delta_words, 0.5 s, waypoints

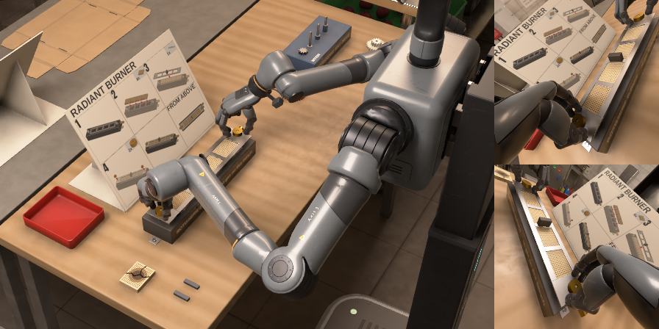R -26 1374 1590, 0 100 2, -100 0 -5, 32, tips 16 21 123, 26 70 124, 6 70 124, -13 41 62. L -206 1374 1302, 1 100 0, 48 0 -88, 32, tips 17 -23 123, 26 -71 125, 6 -71 125, -13 -41 62. Camera 2277, 0 69 73, 100 0 0

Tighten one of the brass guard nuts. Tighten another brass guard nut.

R right 2 up 1 tipnear 1 ccw 53 close 2t501502500i500500500m500500500r500500504 L left 2 up 1 away 2 ccw 55 close 1t500499500i500501500m500501500r500501505
